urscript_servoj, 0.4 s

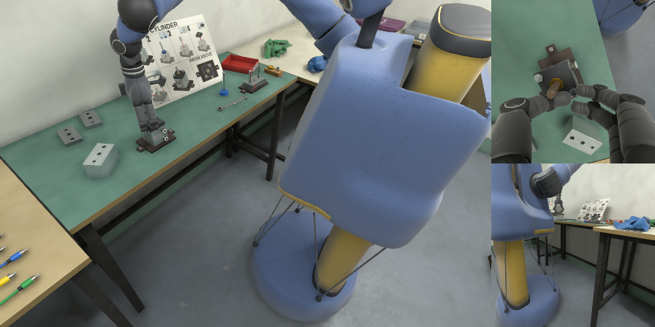R joints 129 -6 -109 99 -60 35 52, 599 277 894, 0 0 -100, -83 56 0, 2, tips 0 -14 159, 15 13 161, -15 7 159. Torso joints 443. Base. Camera -19 752 1420, 33 -64 -69, -87 -49 4
servoj([2.2578, -0.1099, -1.9073, 1.7201, -1.0422, 0.6058, 0.9049])
rq_move(251)
set_thumb([0.000, -0.014, 0.159])
set_index([0.015, 0.013, 0.161])
set_middle([-0.015, 0.007, 0.159])
set_torso([0.443])
set_base([0.000, 0.000, 0.0000])

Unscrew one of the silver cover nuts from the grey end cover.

servoj([2.3177, -0.1276, -1.9662, 1.7399, -0.9376, 0.6346, 0.4192])
rq_move(254)
set_thumb([0.000, -0.010, 0.156])
set_index([0.015, 0.006, 0.158])
